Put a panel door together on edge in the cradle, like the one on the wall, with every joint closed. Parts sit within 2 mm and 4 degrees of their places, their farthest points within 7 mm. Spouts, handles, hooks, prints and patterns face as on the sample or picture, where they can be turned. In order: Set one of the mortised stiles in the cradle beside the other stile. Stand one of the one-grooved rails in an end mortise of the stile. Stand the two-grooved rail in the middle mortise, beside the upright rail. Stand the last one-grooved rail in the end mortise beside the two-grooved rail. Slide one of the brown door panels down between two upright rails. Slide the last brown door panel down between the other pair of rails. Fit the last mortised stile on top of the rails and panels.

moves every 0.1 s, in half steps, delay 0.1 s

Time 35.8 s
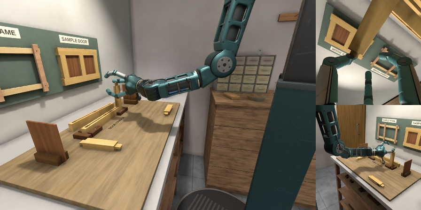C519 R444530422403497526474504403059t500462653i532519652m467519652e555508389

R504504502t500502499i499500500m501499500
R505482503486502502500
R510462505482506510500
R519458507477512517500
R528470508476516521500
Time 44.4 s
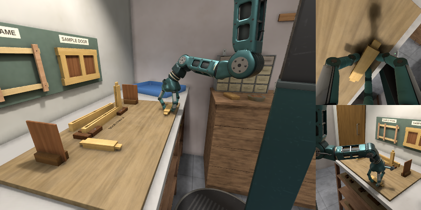C519 R516567436500600500597500474042t500467652i526515652m478513652e574508380

Rm504498500
Rm505497500
hold
Rm505497500
Rm506497499
Rm506496499
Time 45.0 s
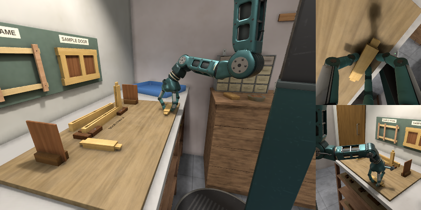C519 R516567436500600500597500474040t500466653i526515652m482510654e574508380

Rt500501500m507496499
Rt500501500
Rm507496499
Rm508496498
Rm508495498
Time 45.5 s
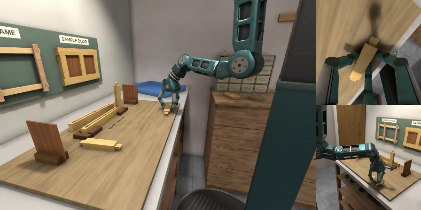C519 R516567436500600500597500474038t500464653i526515652m486508655e574508380

Rm508495498
Rt500502499m509495498
Rt500506499i496498499m508495496
Rt500512497i489494496m514492491
Rt500518495i483490493m520489486
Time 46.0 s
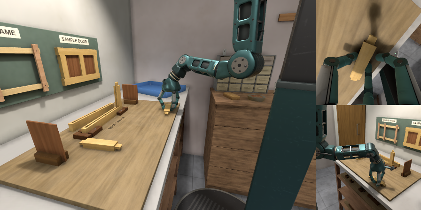C519 R516567436500600500597500474033t500463653i523513651m490506654e574508380

Rt500518494i485491493m520489486
Ri491495496
Ri497499499
R502500499
hold
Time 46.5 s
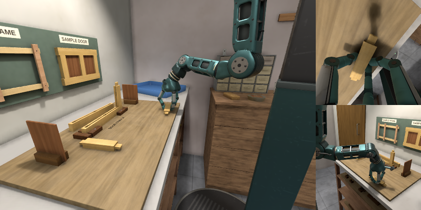C519 R517567436500600500597500474021t500464653i509505646m492505653e574508380

hold
R503500500
hold
hold
hold
R500482500
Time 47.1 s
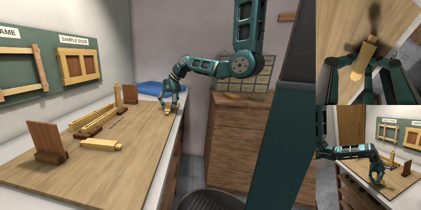C519 R517567436500600500597500474021t500464653i509505646m492505653e575508379

R499464498500498500500
R493442498503496503500
R482428497508492506500
R468430493513484512500
R455442491517478514500
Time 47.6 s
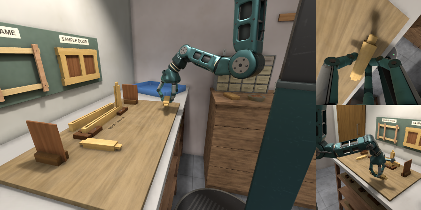C519 R514554436496600504598505479021t500464653i509505646m492505653e575508379

R450452490520474517500
R448460491521474519500
R450464490521474519500
R450466490521476519500
R448466489521476519500
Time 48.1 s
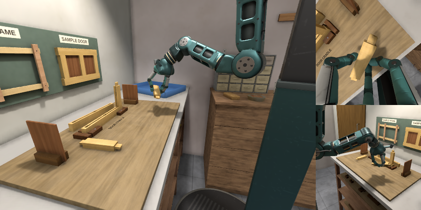C519 R499541433475594522597524507021t500464653i509505646m492505653e577508380

R448468489521476519500
R450468487521476519500
R451468486521476519500
R451468486522476520500
R453470485522478520500
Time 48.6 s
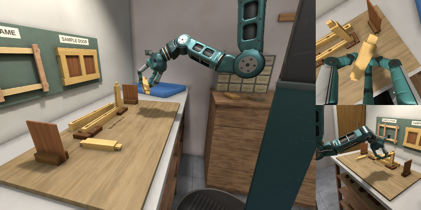C519 R486532430456584531588534532021t500464653i509505646m492505653e578508381

R456470482522478520500
R458470481522478520500
R458470481524480519500
R458470478525480521500
R459472477525480521500
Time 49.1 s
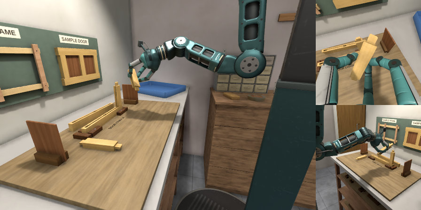C519 R472523425433564538571539559021t500464653i509505646m492505653e579508382

R459472477525482521500
R458470475525482521500
R460468474525482521500
R460468474525482521500
R458470472525482521500
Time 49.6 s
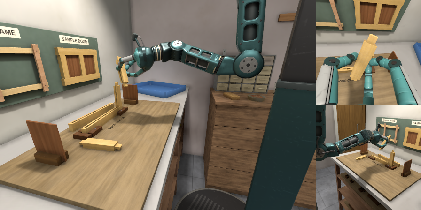C519 R460514418417541538552534578021t500464653i509505646m492505653e577508385

R458470472525482521500
R458468472527482522500
R458468472528484521500
R460468471527484519500
R462470474524484519500
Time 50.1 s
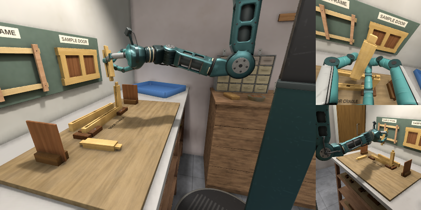C519 R449505410406515531534521592021t500464653i509505646m492505653e571509388

R466476479523486517500
R475482482516490513500
R484488487511494509500
R492492494
R499498498501498502500
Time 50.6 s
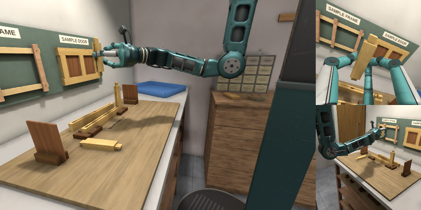C519 R443500406403501525525512596021t500464653i509505646m492505653e566509389

hold
hold
hold
R500506500e500506500
R500516500e500518500
R500530500e500532500
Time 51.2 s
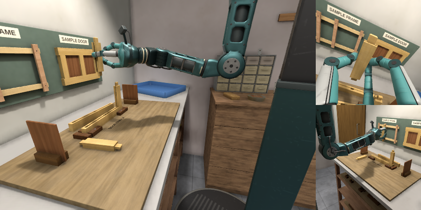C519 R443501406403501524524512596021t500464653i509505646m492505653e565510390

R500540500e500540500
R500550500e500542500
R500552500e502542499
R500546500e500542500
R500540500e500542500
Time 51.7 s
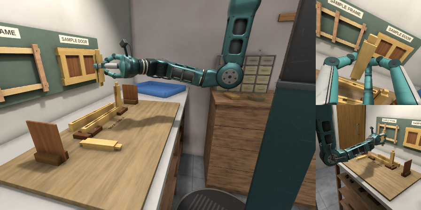C519 R443512406403501524524512596021t500464653i509505646m492505653e566520390

R500540500e500542500
R500542500e500542500
R500542500e500542500
R500540500e500542500
R500540500e500542500
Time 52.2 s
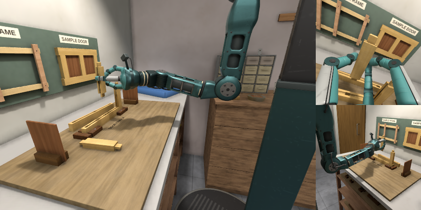C519 R442525406403501524524512596021t500464653i509505646m492505653e566533390

R500542500e500542500
R500542500e500542500
R500540500e500542500
R500542500e500542500
R500538500e500542500
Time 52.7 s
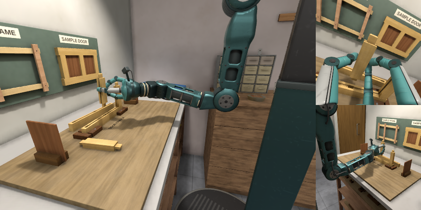C519 R442536406403501524524512596021t500464653i509505646m492505653e566545390

R500528500e500542500
R500514500e500526500
hold
hold
hold
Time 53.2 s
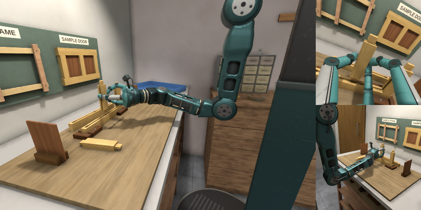C519 R442541406403501524524512596021t500464653i509505646m492505653e565550390

hold
R501504502500500497500
R501508502500502497500
R501510502
R500510500
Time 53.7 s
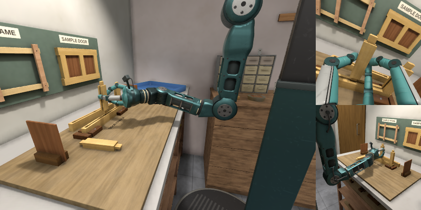C519 R443542406403502525525512596021t500464653i509505646m492505653e566550389

R500512500
R500514500
R500514500
R500516500
R500516500
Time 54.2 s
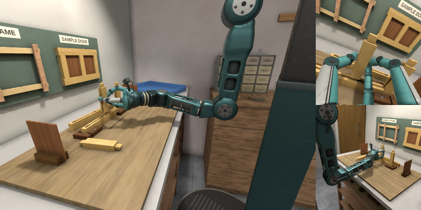C519 R443544406403501525525512596020t500463653i509505646m493504652e566550389

hold
hold
R500510500m515491489
R500508500t500514496i506503502m506497494
R500506500t500506498i516509505m488507499
R500504500t500500499i522513507m475514501
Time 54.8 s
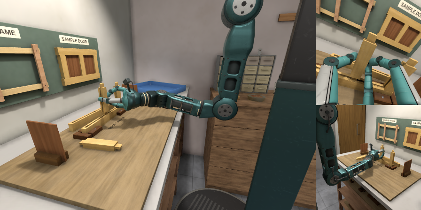C519 R443545406403501525525512596021t500463653i510506646m494504652e566550389

Rt500499500i518511505m474515501
R500504500502500499500m476514500
R499500498504500499500m491505500
R499500498506500500500m498501500
R500500497506500500500m502499501
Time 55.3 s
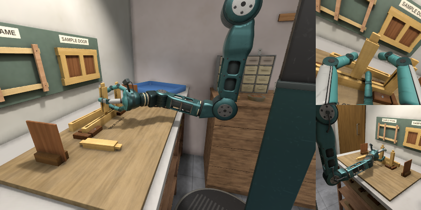C519 R443545406403502525525510596060t500462653i532518652m465520652e566550389

R500500497506500500500
R499500498506502498500m501499500
R499500498506502498500
R499500498506500500500
R500500497506500500500
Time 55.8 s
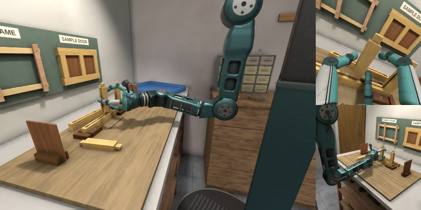C519 R442545406403501526526505597059t500462653i532519652m467519652e566550389

R500500497504500499500
R499500498504500499500
R499500498504500499500
R500500497503500500500
R500500497
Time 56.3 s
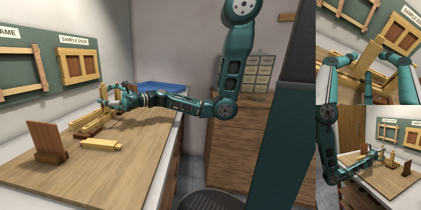C519 R442545405403500526526500597059t500462653i532519652m467519652e566550389

hold
R499500498
R499500498
R499500498
R500500497
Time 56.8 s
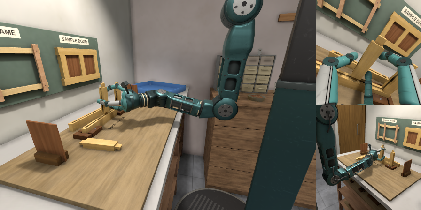C519 R442545404403500526526500597059t500462653i532519652m467519652e566550389

R500500497
R499498498
R500488500
R500472500
R500454500
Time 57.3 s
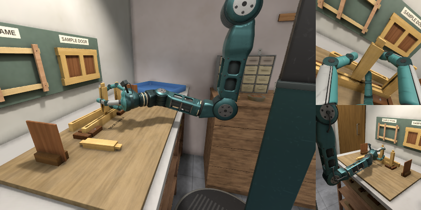C519 R442542404403500526526500597059t500462653i532519652m467519652e566550389

R500440500
R500436500
R500438503
R499448508
R499460514
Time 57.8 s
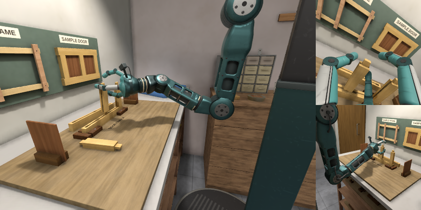C519 R442528404403500526526500597059t500462653i532519652m467519652e563550390

R499476524
R498492535
R498500535
R499506527
R500504516
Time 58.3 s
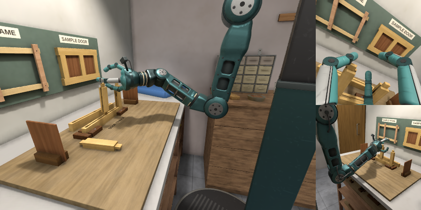C519 R442524412403500526526500597059t500462653i532519652m467519652e559550392

hold
R500500500
hold
R500502500
R503510500
R504518502502500499500
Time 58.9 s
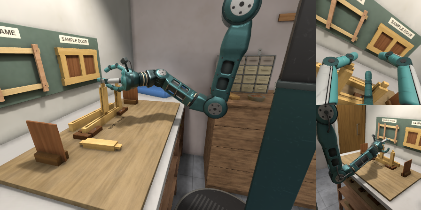C519 R442524413403500526526500597059t500462653i532519652m467519652e558550393

R501524502
R499530498
R497542497
R495554497502500496500t500501500
R493560498
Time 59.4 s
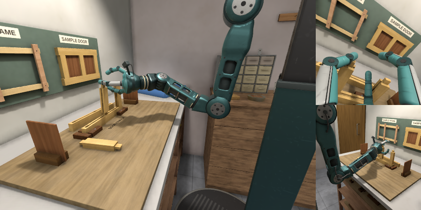C519 R443528413404497526526502597059t500462653i532519652m467519652e560550392

R493564498
R494554500
Rt500502499
hold
R494544500
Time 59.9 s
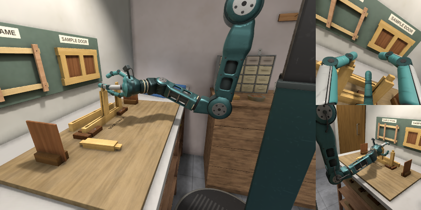C519 R442530413404496526526504596060t500460653i532519652m467519652e561550391

Rt500504499
Rt500505499
R494540500
R494528500t500506499
R496510498t500505499m501499500
R499480496508498485500t500504499i496498499m504498499
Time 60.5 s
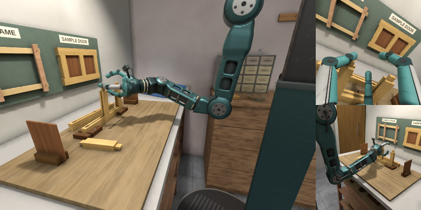C519 R442530412403498526526504597059t500462652i532519652m467519652e561550392

R505454488506498482500t500506499i491495498m509495498
R516452479502498477500t500500501i501500500m500500501
R523472468498496470500t500498501i503502501m498501501
R523490462494496465500
R516504460493498464500m498501500
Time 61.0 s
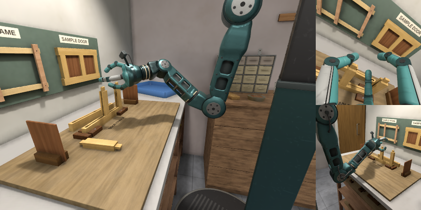C519 R445523407405519523523498597054t500464653i531518652m470518652e557550393

R511516457492498462500
R507520455490498464500
R502524453492498465500
R501526452492498465500
R500528450493498464500
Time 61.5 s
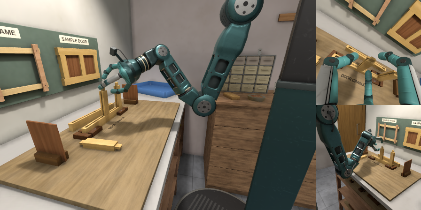C519 R448529395416551519521498598057t500463653i532518653m468518652e546548393

R497530450493498464500
R496532451490498464500
R497530453490498464500
R497530453492500465500
R497532453492500465500
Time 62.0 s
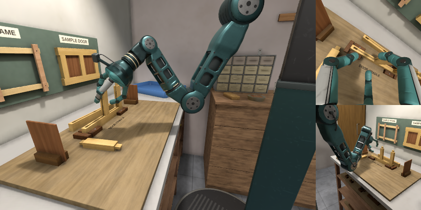C519 R448538382438577514520499598057t500463653i532518653m468518652e532543390

R497532453493498464500
R497530453493498464500
R497530453492500465500
R497532453492500465500
R500532453492500465500
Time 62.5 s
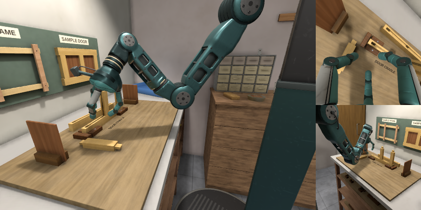C519 R448547369466594508519499598057t500463653i532518653m468518652e521537386

R500530453492500465500
R498528457493500467500
R499524462494498471500
R500518472496500480500
R500512482495500488500
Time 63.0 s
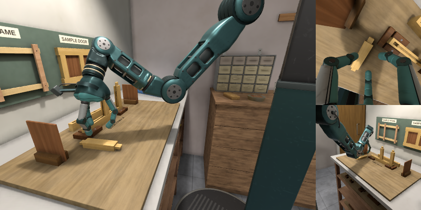C519 R449555356498600502519499598057t500463653i532518653m468518652e511529381

R501506492
R500502500499500498500
hold
hold
R501514502
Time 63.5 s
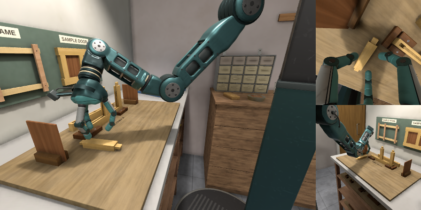C519 R449556355500600500519500598057t500463653i532518653m468518652e510528381

R500528503
R500540503
R500544503t500503500i497498500m502499500
R501540502t500505500i495497500m504498500
R500530500t500505500
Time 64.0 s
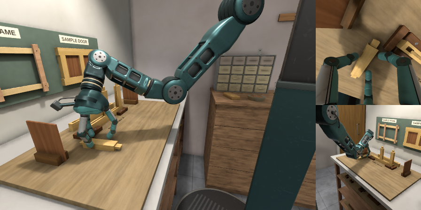C519 R449566356500600500519500598052t500466653i530517653m470517652e513531382

R500516500t500505498i494496498m506496498
Rt500501500i499499500m502499500
hold
Rt500501501i499499501m500500501
Rt500504500i496498500m503498500
Rt500505500m504498500
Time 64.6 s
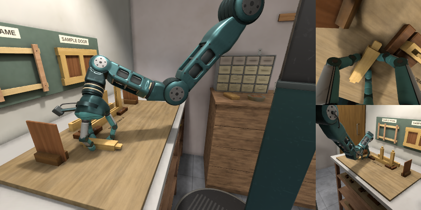C519 R449568356500600500519500598044t500469653i526515653m473515652e514532382

Rt500501500i495497500m504498500
Rm504498500
Ri495497500m505497500
Ri494497499
Ri494496499m505497499
Rt500501499i494496499m506497499
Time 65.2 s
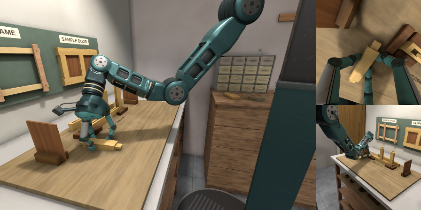C519 R449567356500600500519500598038t500469653i522513653m478513653e514532382

Ri494497499m506497499
Ri494496499
Rt500501500i494496499m505497500
Ri494496499m505497500
Ri493496499m505497500
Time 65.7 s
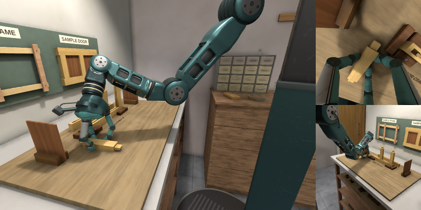C519 R449567356500600500519500598033t500467653i519511654m483510653e514532382

Rt500502499i493496499m506496499
Ri493496499m507496499
Ri492496499m507496499
Ri492496498m507496498
Rt500502499i492495498m508496498
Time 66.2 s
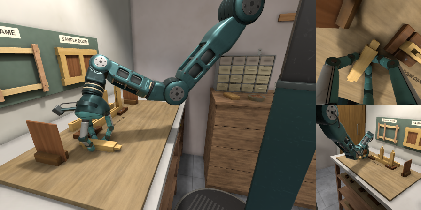C519 R449567356500600500519500598028t500465653i514508654m487508654e514531382

Ri492495498m508495498
hold
Rt500503499i496498498m504498498
Rt500510497i489494493m511494493
Rt500518494i482490487m519489487
